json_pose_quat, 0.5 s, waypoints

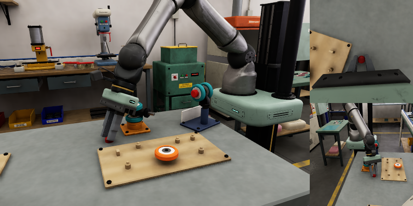R 671 239 22, 39 17 -90, 39 -92 0, 22. Camera 738 820 285, -32 -90 -29, -94 34 -2
{"arm": {"position": [0.671, 0.239, 0.022], "rotation": [0.043, -0.956, -0.195, -0.215], "gripper": 0.022}}

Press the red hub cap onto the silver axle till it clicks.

{"arm": {"gripper": 0.013}}
